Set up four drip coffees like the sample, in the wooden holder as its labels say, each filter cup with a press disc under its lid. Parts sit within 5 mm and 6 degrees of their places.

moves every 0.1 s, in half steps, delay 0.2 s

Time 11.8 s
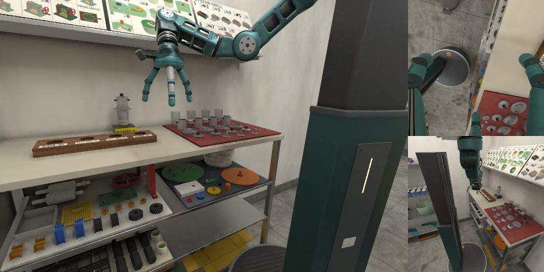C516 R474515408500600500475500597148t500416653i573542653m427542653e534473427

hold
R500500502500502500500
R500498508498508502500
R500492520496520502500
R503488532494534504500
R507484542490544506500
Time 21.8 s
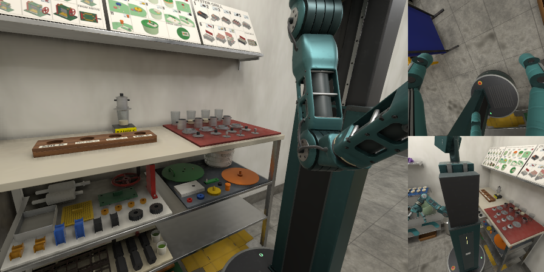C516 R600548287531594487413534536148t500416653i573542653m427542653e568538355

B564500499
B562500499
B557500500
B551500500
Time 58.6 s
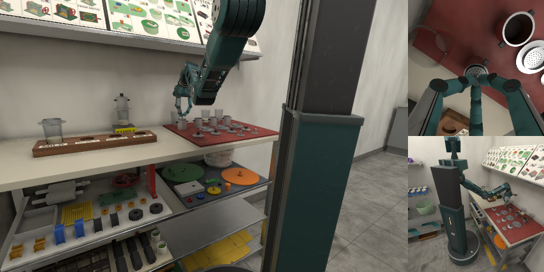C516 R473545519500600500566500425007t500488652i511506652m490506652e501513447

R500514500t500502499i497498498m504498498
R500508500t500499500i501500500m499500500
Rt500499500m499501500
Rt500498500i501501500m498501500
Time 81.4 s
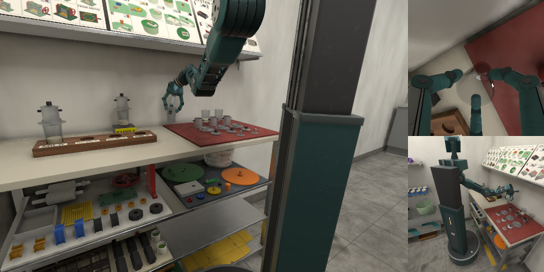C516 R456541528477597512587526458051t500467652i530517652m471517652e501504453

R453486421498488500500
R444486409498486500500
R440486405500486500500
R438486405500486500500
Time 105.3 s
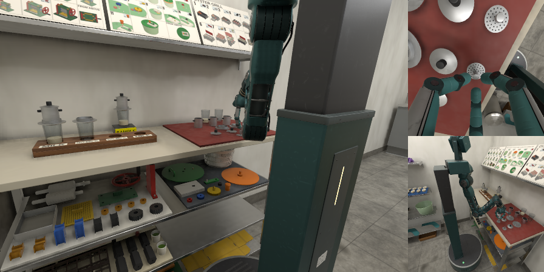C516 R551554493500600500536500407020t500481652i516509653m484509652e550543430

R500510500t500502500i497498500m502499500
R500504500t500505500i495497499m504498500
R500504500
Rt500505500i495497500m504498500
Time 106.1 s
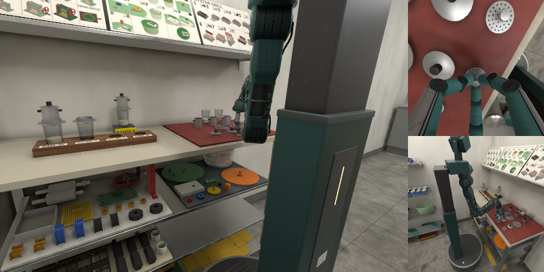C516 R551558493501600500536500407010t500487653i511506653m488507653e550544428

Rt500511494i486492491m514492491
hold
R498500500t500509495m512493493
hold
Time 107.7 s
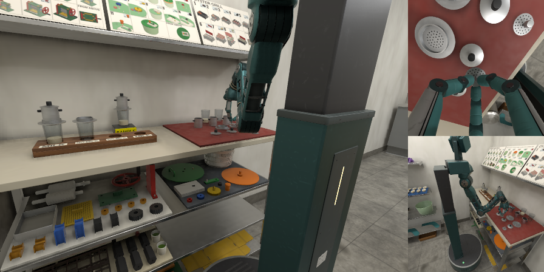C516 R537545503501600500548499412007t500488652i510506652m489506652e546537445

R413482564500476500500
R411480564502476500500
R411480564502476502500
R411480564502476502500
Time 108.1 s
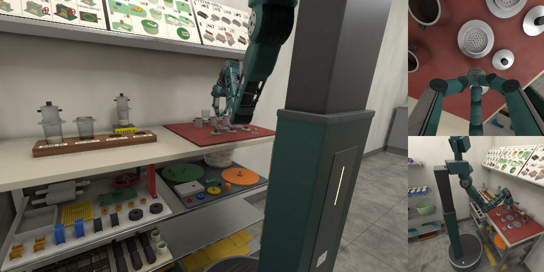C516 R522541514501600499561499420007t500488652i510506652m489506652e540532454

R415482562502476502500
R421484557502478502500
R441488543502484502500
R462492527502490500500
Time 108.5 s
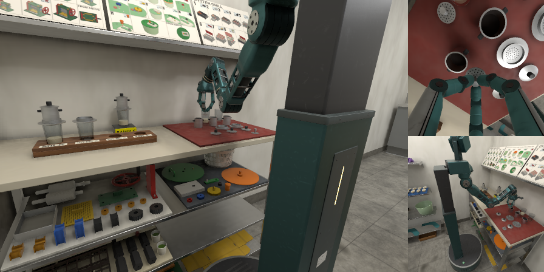C516 R503537528500600499574499433007t500488652i510506652m489506652e531522465

R484496512
hold
hold
R502500500500500502500
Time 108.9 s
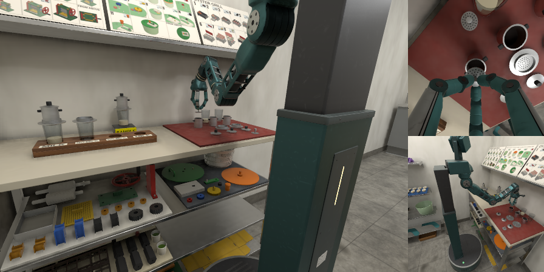C516 R495536533501600500578499437007t500488652i510506652m489506652e526515470

hold
hold
R500516502
R500532502
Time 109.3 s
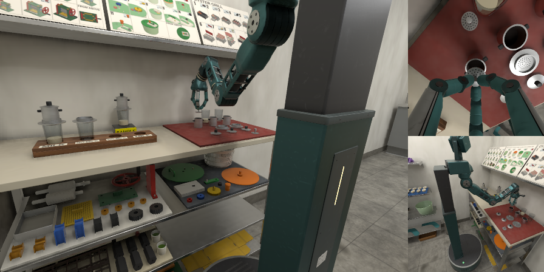C516 R496536533500600500578500437007t500488652i510506652m489506652e527515470

R500538500
R500534500
R500532500
R500528500
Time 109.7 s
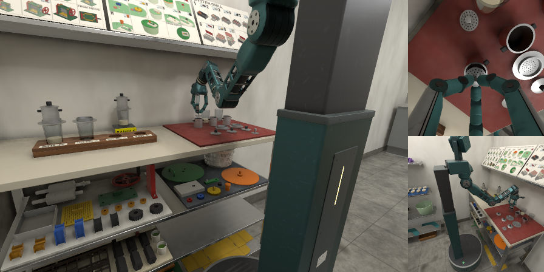C516 R496542533500600500578500437007t500488652i510506652m489506652e527517468

R500524500
R500520500t500507496i491494494m509495495
R500514500t500502499i497498498m503498498
R500508500t500499500i501500500m499500500
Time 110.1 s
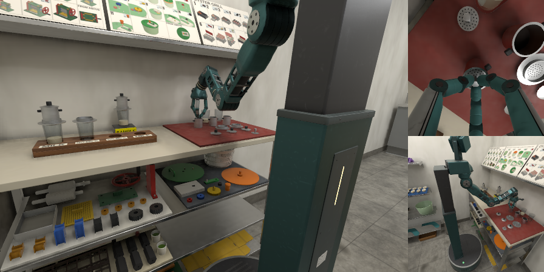C516 R496548533500600500578500437007t500488652i510506652m489506652e528520466

Rt500499500i501501500m499501500
Rt500498500i501501500m499501500
Rt500498500i502501500m498501500
Rt500498500
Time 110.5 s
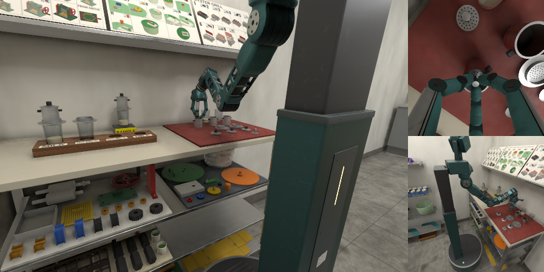C516 R496550533500600500578500437011t500486652i511507652m487507652e528520465

Ri503501500
R500494500
R500482500
R502472498t500497500i504502500m497502500
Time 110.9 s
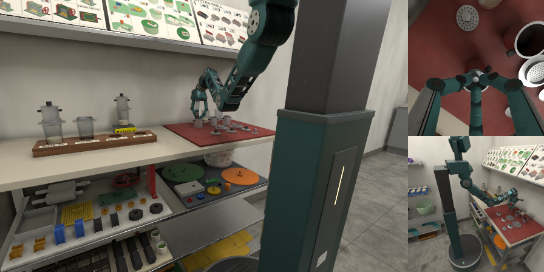C516 R496550533500600500578500437014t500484652i513507652m486508652e528520465

R506468492t500496500
R514474476500502500500
R525484458500506500500
R533496449500508498500m499501501
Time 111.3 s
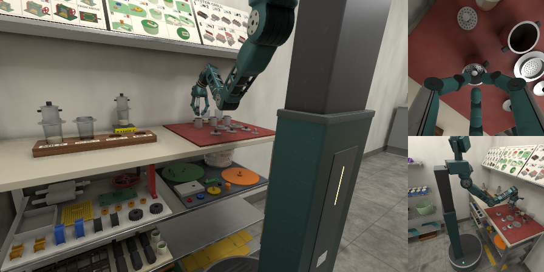C516 R496544532500600500578500437021t500481652i516510652m484509652e528519466

R529502455498506498500
R525506456498504500500i500500501
R529510447498506500500
R539512435498508500500
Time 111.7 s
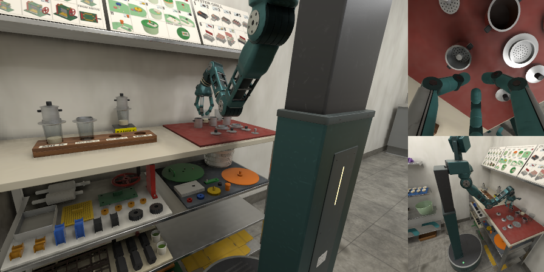C516 R503543522500600501575500434023t500480652i517510652m482510653e531525461

R547512425500510500500
R545512427500510500500
R535508443498508498500
R527510456498506498500
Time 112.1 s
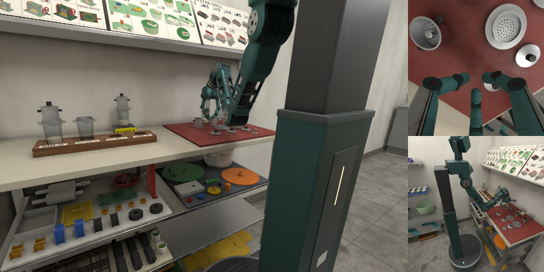C516 R511545507500600501570501429024t500480652i517510653m482510653e535533451

R525514460498506500500
R523520464
R516522476498502500500
R508520486500502498500
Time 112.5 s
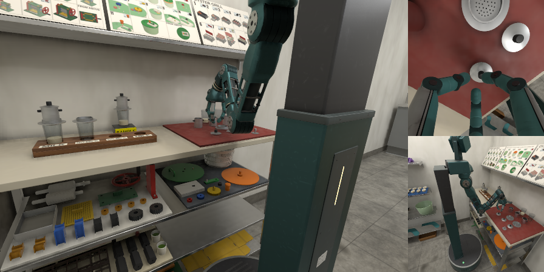C516 R518548497500600500567501426024t500480652i517510653m482510653e539539442

hold
hold
hold
hold
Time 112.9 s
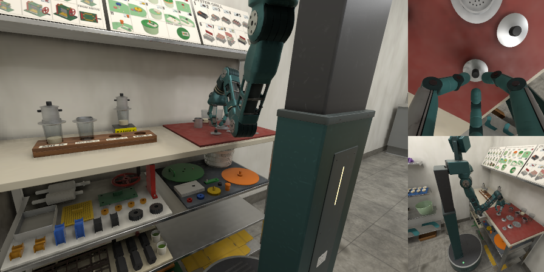C516 R519551495500600500566500425024t500480652i517510653m482510653e541541436

R500512500
R498526502
R498530500
R500526500
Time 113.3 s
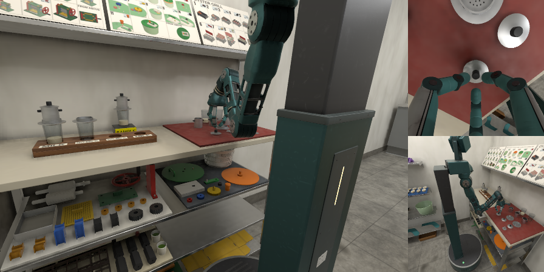C516 R519553495500600500566500425024t500480652i517510653m482510653e541541436

R500518500
R500510500t500502501i497498500m503498500
R500506500t500504501i495497500m505497500
R500504500
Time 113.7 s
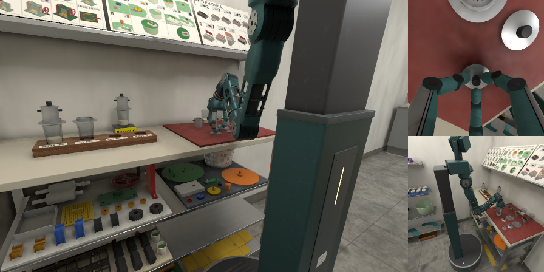C516 R519558495501600500566500425024t500480652i517510653m482510653e541542432

Rt500506500i495497500m505497500
Rt500506500i495497500m505497500
Rt500506499i499499499m501499499
Rt500503498i495497497m505497497
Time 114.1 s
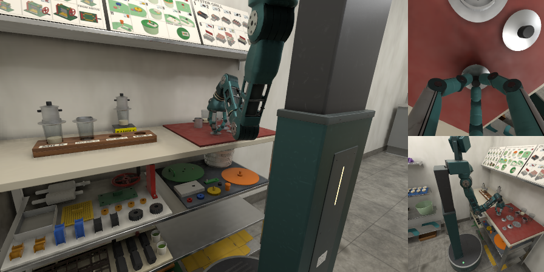C516 R519558495500600500566500425012t500486653i512507654m487507654e542543432

R500498500t500507496i489494494m511494494
R498488500t500510494i484491491m516491491
R496474504500498500500t500511494
R488464520500490500500
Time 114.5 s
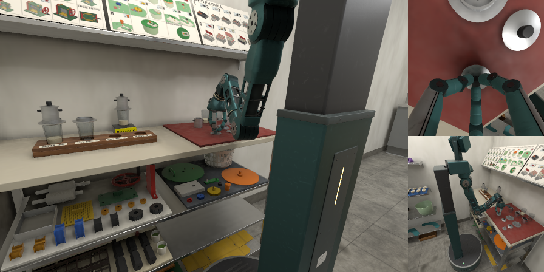C516 R519557495500600500566500425010t500487652i511507653m488507653e541542432

R479460534500482500500
R479470536498480500500
R479480534498482502500t500510495
R475480542500478502500
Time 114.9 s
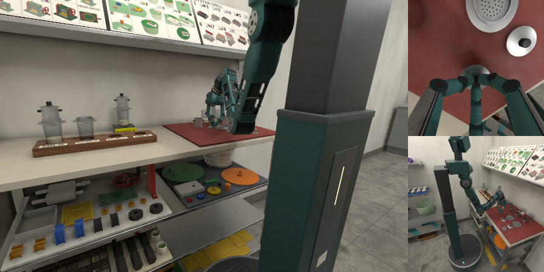C516 R516550500500600501573500431010t500487652i511507653m488507653e539539440

R467474553502472500500
R461468563502468500500
R457466571500464500500
R455466573500462500500
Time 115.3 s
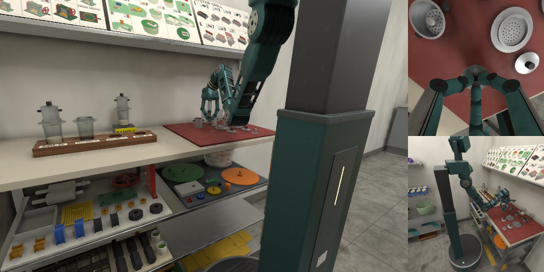C516 R509545512500600500586500449010t500487652i511507653m488507653e535531455

R457468571500464502500
R459472567502466502500
R465480559502468502500
R475496538502478502500
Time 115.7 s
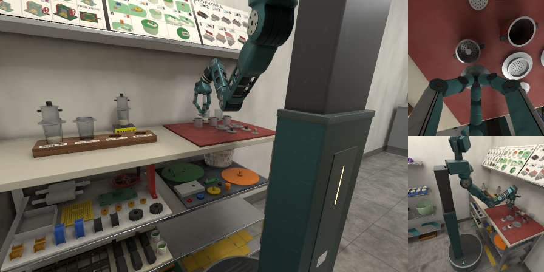C516 R500539525500600499596499471010t500487652i511507653m488507653e531520466

R486508522502488500500
R494508510
hold
R502500500500500502500
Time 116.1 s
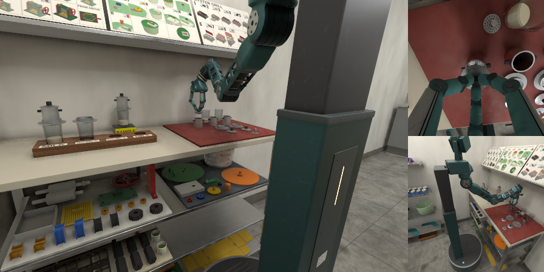C516 R495538533501600500599499485010t500487652i511507653m488507653e528511474

hold
hold
R500514500
R500526498
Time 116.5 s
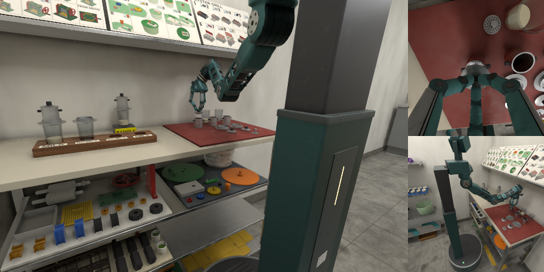C516 R496538533500600500599500485010t500487652i511507653m488507653e529511474

R500528498i485493491m516492491
R500522500i485493491m516492491
R500520500i485493491m516492491
R500516500t500507497i488495494m512494494
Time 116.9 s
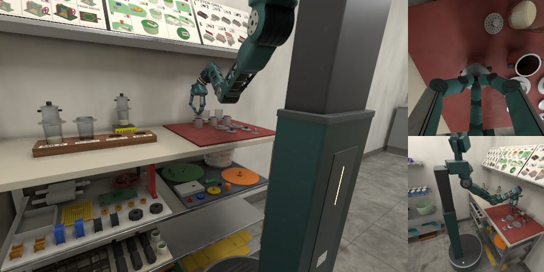C516 R496543533500600500599500485010t500487652i511506653m488507653e529512473

R500512500t500502499i496498498m504498498
R500506500t500499500i501500500m499500500
Rt500499500i501501500m499501500
Rt500498500i501501500m498501500
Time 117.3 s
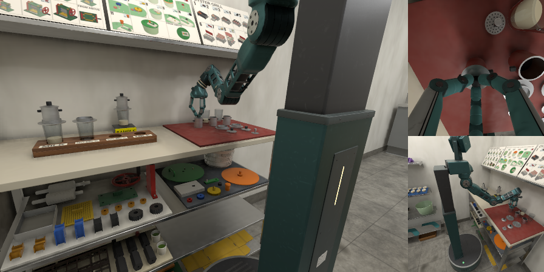C516 R496546533500600500599500485011t500486653i512507653m488507653e529514472

Ri502501500m498501500
Rt500494499i505503499m495503499
Rt500495500
R500500500i504502500m497502500
hold
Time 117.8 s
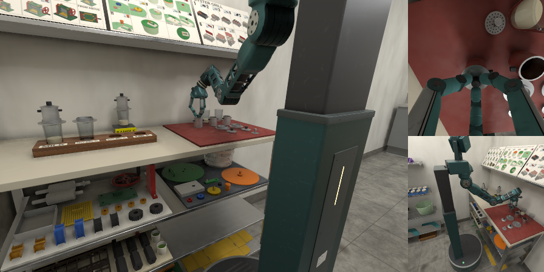C516 R496546533500600500599500485017t500483652i514508653m485509653e529514472

R500494500
R500480500
R500470500t500495500i504502500m496502500
R500468498500496500500t500490500i509505500m492505500
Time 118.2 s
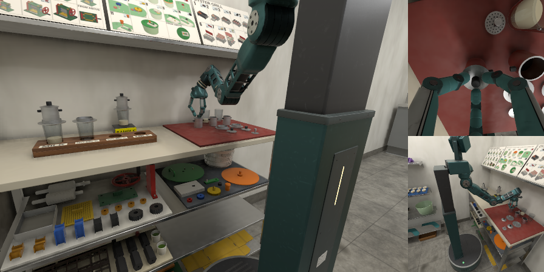C516 R496546533500600500599500485025t500479653i518510653m481511653e529514472

R500478498500490500500t500485500i513508500m487507500
R498494500500482500500t500484500i515508500m486508500
R498506500500480500500
R500508500500484498500
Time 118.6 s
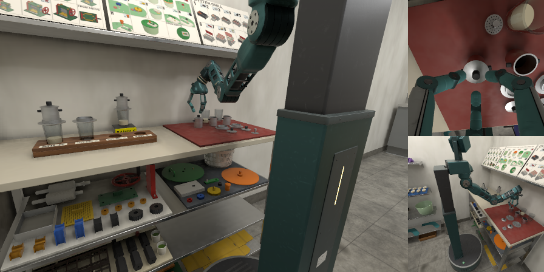C516 R496540533500600500599500489042t500470653i525515653m475515653e529511473

R500504500500490500500
hold
R500500500500498500500
hold
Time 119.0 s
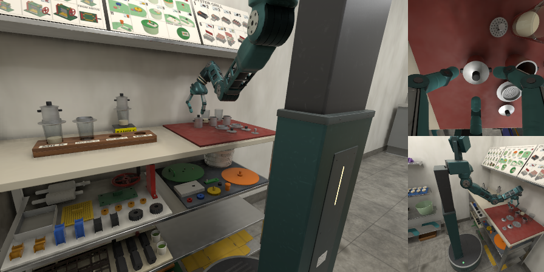C516 R495541533500600500600500501065t500459653i536521653m465520653e529510474

hold
R500520500
R500542500
R502556500
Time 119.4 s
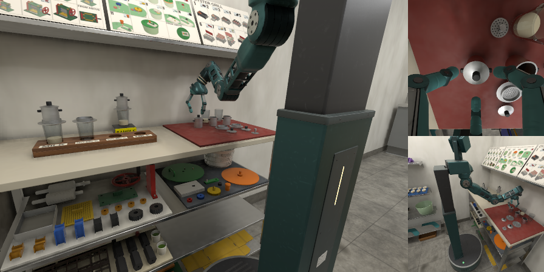C516 R495541533500600500600500501065t500459653i536521653m465520653e529510474

R502556500500498500500t500503500i497498500m503498500
R500544500t500505500i495497500m505497500
R500528500t500505500
R500514500t500506500i495497500m505497500
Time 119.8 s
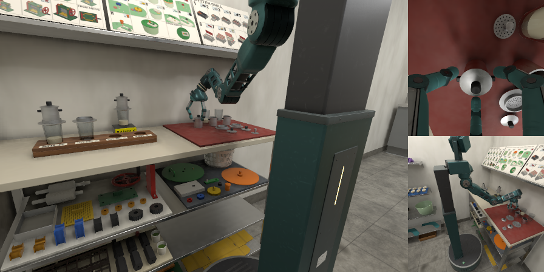C516 R496552533500600500600500502065t500459653i535520653m465520653e530513472

R500506500t500505500i495497500m505497500
R500504500t500505500i495497500m505497500
Rt500505500i495497500m505497500
R500502500t500501500i495497500m501500500
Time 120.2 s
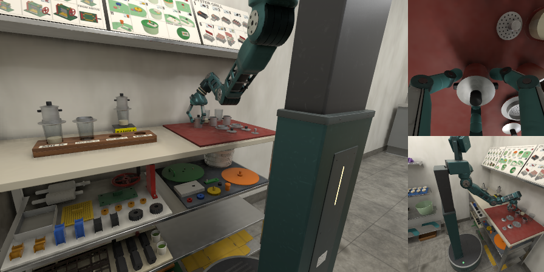C516 R496556533500600500600500502050t500467653i529517653m471517653e530514471

Rt500504498i495497498m506496497
Rt500508497i490494496m512493495
Rt500512496i486492494m516491494
R500498500m515491494
R498486498
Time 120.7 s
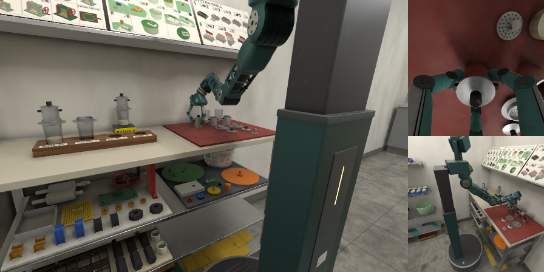C516 R496556533500600500600500502045t500469652i526515652m473516652e530514471

R494474494
R482466474
R469466457
R465474451
